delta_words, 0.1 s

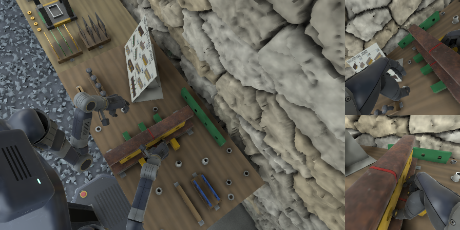R -12 1221 358, -33 82 47, 83 1 56, 47, tips 13 4 124, 14 89 125, 6 43 75, -10 40 66, -22 39 60. L -186 1062 469, 1 100 0, -83 0 -56, 32, tips 15 -23 124, 23 -70 125, 7 -71 125, -10 -40 66, -21 -39 59. Base. Camera 1286, 6 91 40, 100 -7 0

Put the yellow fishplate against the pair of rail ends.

R left 3 away 3 tipaway 0 close 1t502501500i502501500m500500500r500500500l501500500 L away 1 tipaway 0 open 1t499501500i500500500m501500500l499500500 B500500500
